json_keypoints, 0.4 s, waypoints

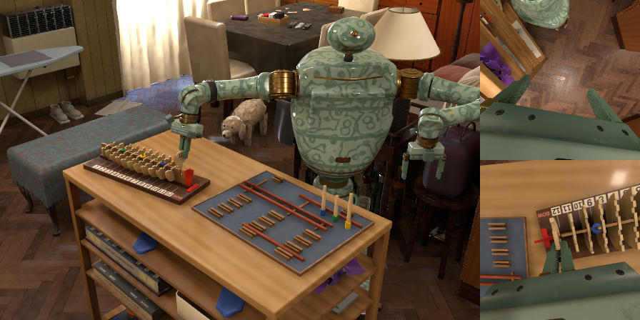R 293 -608 141, 25 -16 -96, -56 -83 0, 6. L 371 234 95, 0 0 -100, 0 100 0, 110. Base. Camera 1999 -391 1016, -88 -1 -47, 0 100 -1
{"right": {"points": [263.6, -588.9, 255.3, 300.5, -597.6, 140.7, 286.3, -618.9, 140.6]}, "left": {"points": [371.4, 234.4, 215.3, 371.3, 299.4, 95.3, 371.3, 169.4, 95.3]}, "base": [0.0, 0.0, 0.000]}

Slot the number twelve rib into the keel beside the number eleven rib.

{"right": {"points": [263.1, -589.8, 224.3, 298.5, -600.8, 109.7, 287.3, -617.4, 109.6]}, "left": {"points": [371.3, 234.4, 215.3, 371.2, 299.4, 95.3, 371.2, 169.4, 95.3]}, "base": [0.0, 0.2, 0.000]}
